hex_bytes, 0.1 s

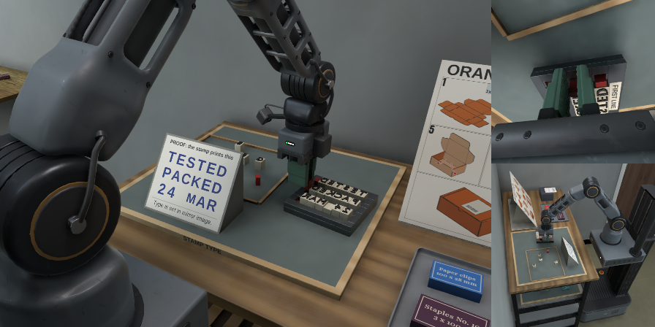R 105 409 709, 0 100 -1, 59 0 81, 13. Base. Camera 469, 0 47 88, 100 0 0

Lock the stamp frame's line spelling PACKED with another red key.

7FD801821800800800E9B800800800
